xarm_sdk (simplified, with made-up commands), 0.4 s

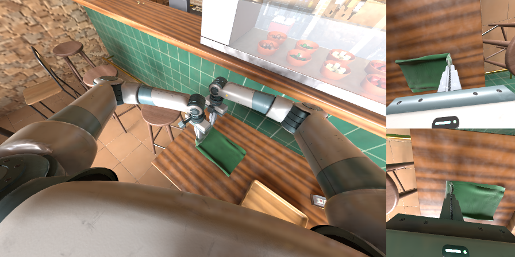R 595 7 889, -6 -2 -100, -52 -85 5, 2. L 485 68 890, 2 -8 -100, 52 85 -6, 2. Base. Camera 125 18 1543, 52 12 -85, 23 -97 0
right.set_servo_cartesian([595.1, 7.0, 888.6, 177.1, 2.6, -31.3])
right.set_gripper_position(16)
left.set_servo_cartesian([485.1, 67.6, 889.5, -176.7, 3.2, 148.9])
left.set_gripper_position(15)
base.move(0.0, 0.0, 0.0)

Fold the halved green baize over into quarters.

right.set_servo_cartesian([533.3, -81.9, 930.2, 178.1, 2.8, -31.2])
right.set_gripper_position(0)
left.set_servo_cartesian([425.3, -16.2, 931.5, -178.2, 3.3, 148.8])
left.set_gripper_position(20)
base.move(-0.1, -0.2, 0.0)
